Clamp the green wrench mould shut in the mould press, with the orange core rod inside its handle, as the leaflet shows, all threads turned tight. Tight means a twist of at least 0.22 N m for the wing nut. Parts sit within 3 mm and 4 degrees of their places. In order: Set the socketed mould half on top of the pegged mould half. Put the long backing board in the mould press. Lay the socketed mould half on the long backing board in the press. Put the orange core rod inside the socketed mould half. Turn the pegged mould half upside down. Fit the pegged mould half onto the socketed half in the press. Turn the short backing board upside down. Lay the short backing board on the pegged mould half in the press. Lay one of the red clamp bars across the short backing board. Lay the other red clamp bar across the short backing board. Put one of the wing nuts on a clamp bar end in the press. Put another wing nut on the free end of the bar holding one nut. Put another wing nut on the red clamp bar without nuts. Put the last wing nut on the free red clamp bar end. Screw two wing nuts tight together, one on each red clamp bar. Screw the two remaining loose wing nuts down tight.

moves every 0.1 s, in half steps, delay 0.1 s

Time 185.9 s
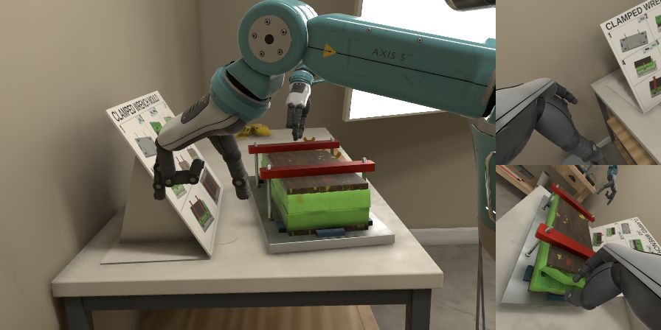C513 R531550537494600500456497410009t515529624i515563626m507543574e605516584 L481537379502594534600501491062t515505624i515401625m506457574e571511338

R511522560499536498500
R511522558501534498500e547498519
R511522558501534498500e545496516
R511520558499536498500
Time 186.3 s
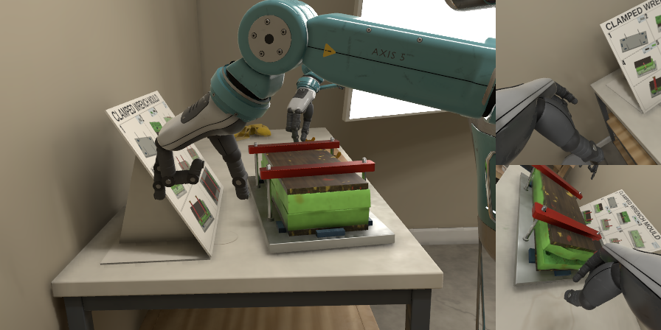C513 R533554550495600501434498425010t515529624i515564626m507543574e616517589 L481537379502594534600502491062t515505624i515401625m506457574e571511338

R513522559499536498500
R511522560499536498500
R511520560498536499500
R511520558499536498500
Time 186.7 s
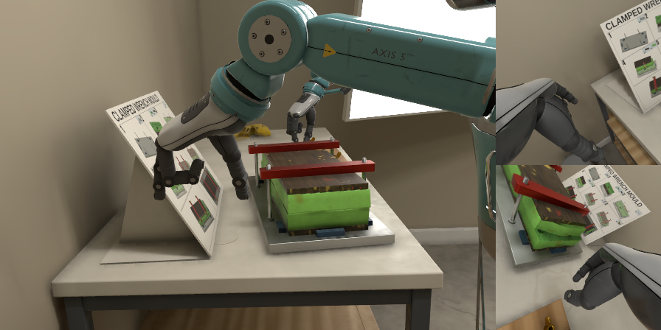C513 R536559563498600501416498446010t515529624i515564626m507543574e625517591 L481537379502594534600502491062t515505624i515401625m506457574e571510338

R513522559499534498500
R511522560501534498500
R511520558501534498500
R510516549499530498500
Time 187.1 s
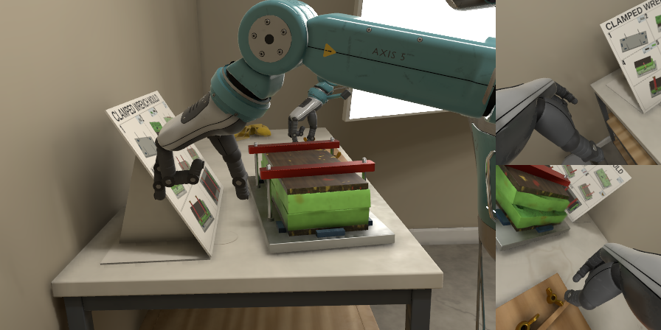C513 R539563576499600501405500469010t515529624i515564626m507543574e632518593 L481537379502594534600502491062t515505624i515401625m506457574e571510338

R509514538500524500500
R504508520500514500500
hold
hold
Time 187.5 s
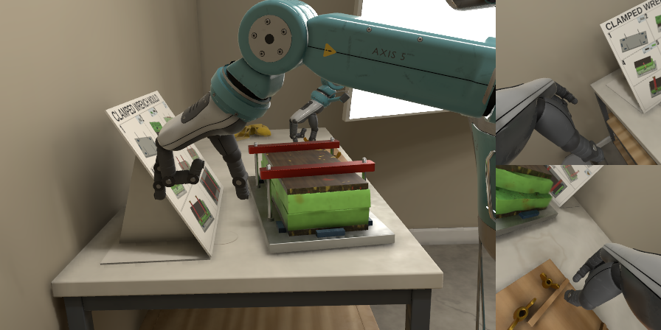C513 R540566583500600500401500484010t515529624i515564626m507543574e635518593 L481537379502594534600502491062t515505624i515401625m506457574e571510338

hold
R505514485
R508528473502498501500
R508538480
R503536490
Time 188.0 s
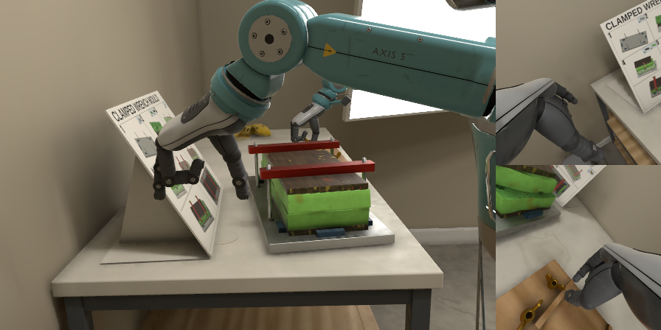C513 R541569580500600500401500483010t515529624i515564626m507543574e636519593 L481537379502594534600502491062t515505624i515401625m506457574e571510338

R501524498
hold
hold
Rt499502500i500496500
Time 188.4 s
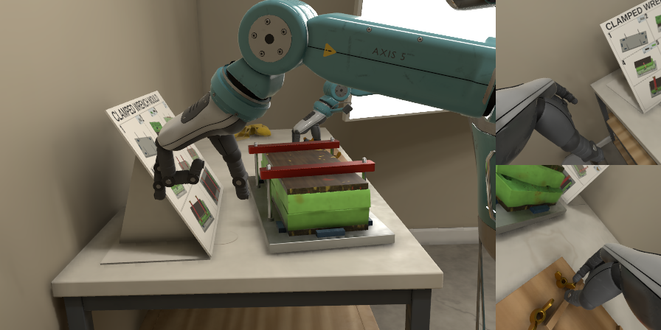C513 R541573579500600501401500483010t515529624i515564626m507543574e636520593 L481537379502594534600502491062t515505624i515401625m506457574e571510338

Rt500505500i501494500
Ri501493500
Rt500505500i501493500
Rt500505500i501493500
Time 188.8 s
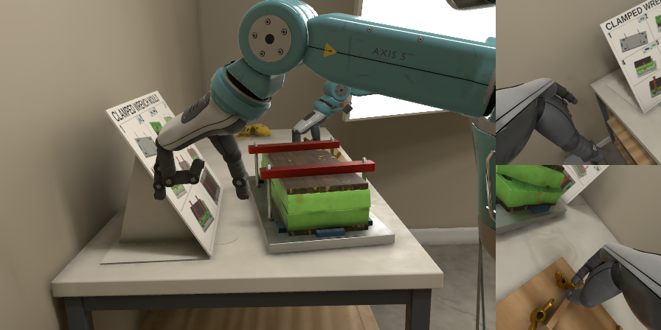C513 R541573579500600501401500483004t515532625i516558626m507543574e636520593 L481537379502594534600502491062t515505624i515401625m506457574e571510338

Rt500506500i501494499
R500504500t500506500
Rt500507499
Rt500506498i500496499
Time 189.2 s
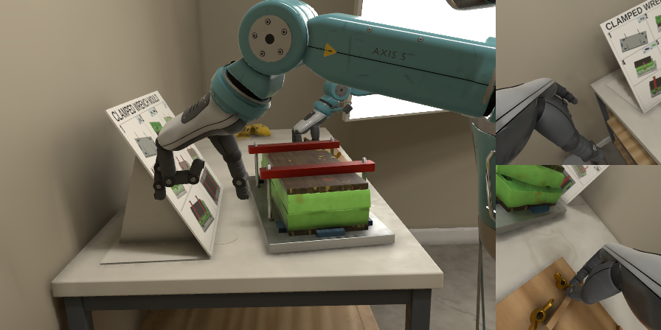C513 R541573578500600501401500483000t515535625i517552626m507543574e636520593 L481537379502594534600502491062t515505624i515401625m506457574e571510338

Rt501512496i502488496m500500498
Rt502518493i503480492m500500497
Rt502519492i503479490m500500497
R500500500t502520492i503480491m500500497
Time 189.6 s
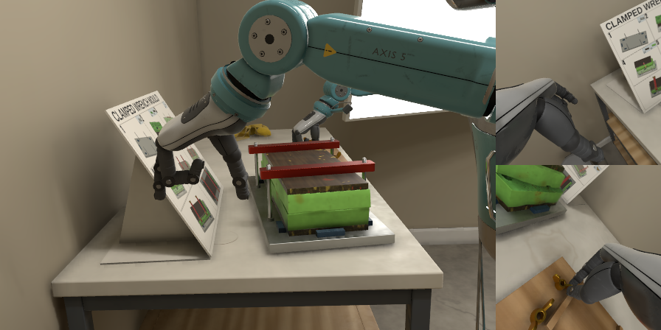C513 R541573578500600501401500483000t515537625i518550625m507543572e636520593 L481537379502594534600502491062t515505624i515401625m506457574e571510338

R500490500m500500497
R500476500m500500497
R499462496t504520492m500500497
R495454488500498500500
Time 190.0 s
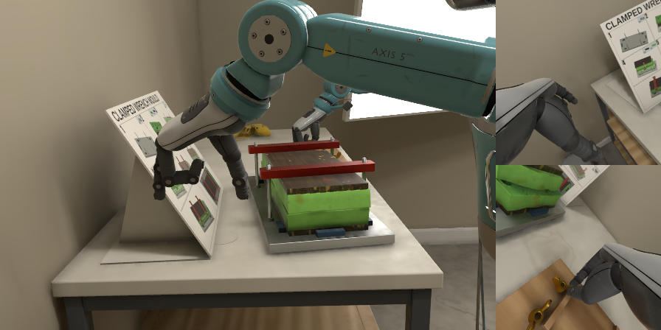C513 R542570578500600500401500483000t514538624i517550625m507543568e636519593 L481537379502594534600501491062t515505624i515401625m506457574e571511338

R485450460500494500500m500500497
R477450430500490500500e461486496
R473450418500488500500e452482494
R473452416501486498500m500501498
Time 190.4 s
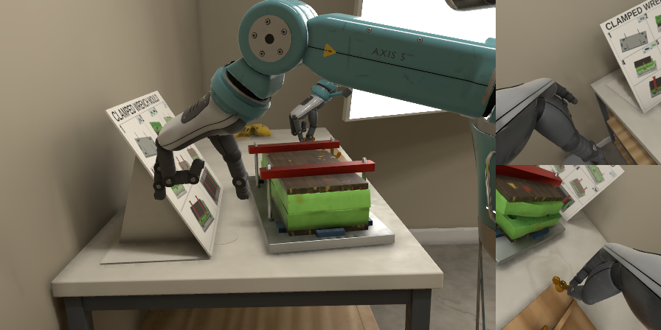C513 R538560568500600501403500478000t514538624i517550625m507543565e632517593 L481537379502594534600501491062t515505624i515401625m506457574e571511338

R473452416500486500500
R473452416500488500500
R471450416498488499500
R471452416498486499500
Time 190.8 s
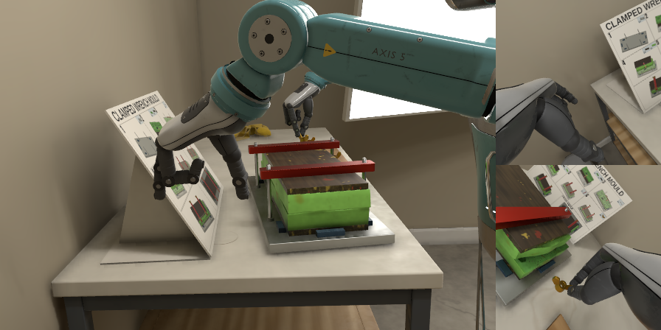C513 R532549550500600501405500469000t514538624i517550625m507544563e620514590 L481537379502594534600501491062t515505624i515401625m506457574e571511338

R473452416500486500500e437474472
R474452415500488500500e439470469
R474454415500488500500t505520493m500501499e436472462
R472458414499486502500e440474458
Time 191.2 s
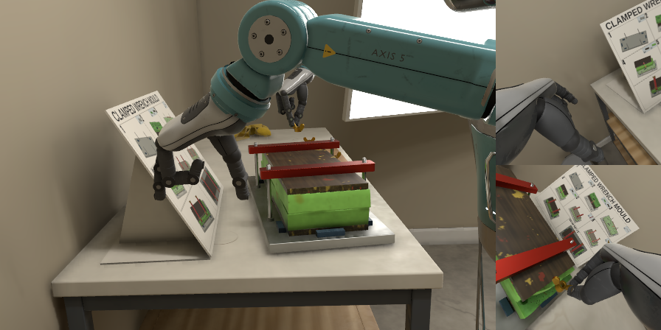C513 R526539531500600501409501459000t514538624i517550625m507544563e606509584 L481537379502594534600501491062t515505624i515401625m506457574e571511338

R472466414499486502500
R471474411500486500500
R469482409500486500500
R469490409499486502500
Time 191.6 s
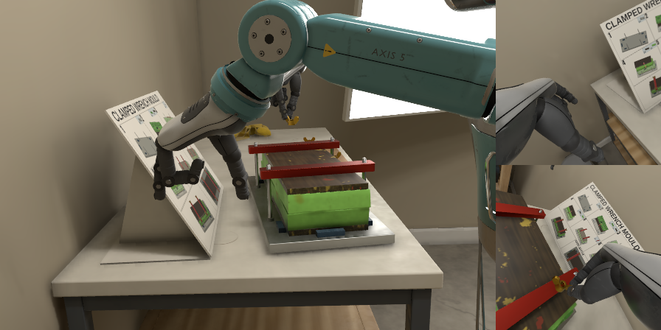C513 R520532512500600501414501450000t514538624i517550625m507545563e592504574 L481537379502594534600501491062t515505624i515401625m506457574e571511338

R470500407499486502500
R471506405500486500500e450492432
R469508405500486500500e455494430
R469506405498484501500e458496426
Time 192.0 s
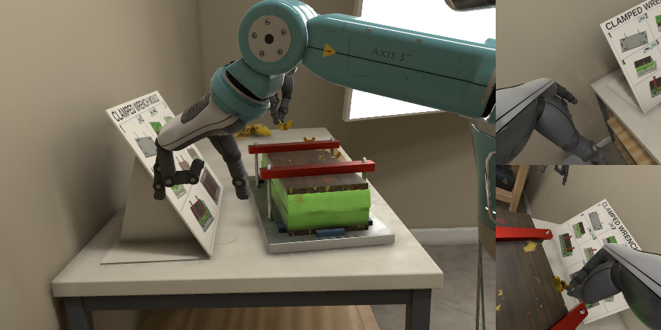C513 R513532492500600501419501441000t514538624i517550625m507545563e580503560 L481537379502594534600501491062t515505624i515401625m506457574e571511338

R471508405498484501500
R469506405499486502500
R469508405500486500500
R470508407500486500500
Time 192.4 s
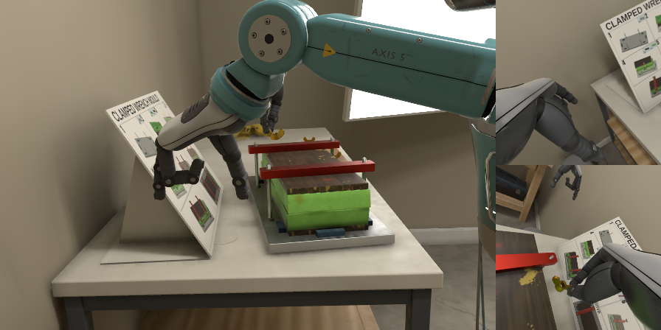C513 R506533471500600500427501432000t514538624i517550625m507545563e571502542 L481537379502594534600501491062t515505624i515401625m506457574e571511338

R476506421499488502500e483492413
R481504440499490502500e494486431
R489500467t506520492e499488462
hold
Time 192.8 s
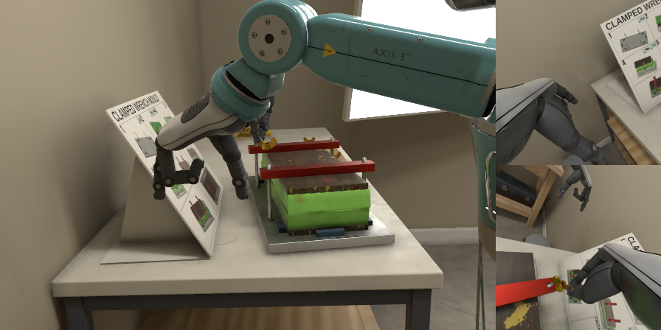C513 R502535456501600501433501426000t514538624i517550625m507545563e568501523 L481537379502594534600502491062t515505624i515401625m506457574e571511338

hold
hold
B500498501
B502490510
